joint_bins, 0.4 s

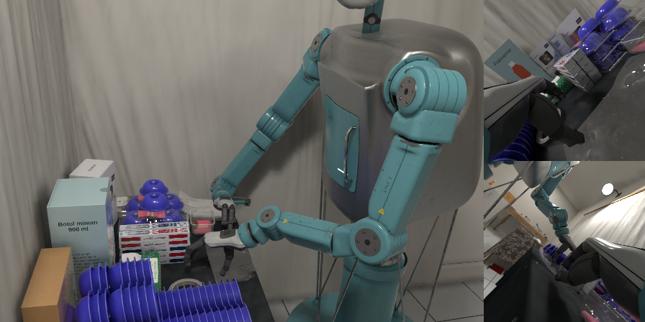R joints 33 28 -58 33 -23 81 37, 386 -171 25, 12 75 -66, 11 65 76, 0, tips 15 40 125, 19 53 126, 6 45 63. L joints 20 5 -57 79 -46 -45 72, 469 -22 31, 33 -7 -94, -92 19 -34, 80, tips 15 1 124, 21 -94 126, 4 -95 125. Torso joints 195. Camera 610 962 755, -20 -90 -39, -98 20 5

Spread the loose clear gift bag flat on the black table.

128 128 128 128 128 128 128 0 128 128 128 128 128 128 128 128 128 128 142 133 137 138 134 123 213 128 128 128 128 128 128 128 128 128 128
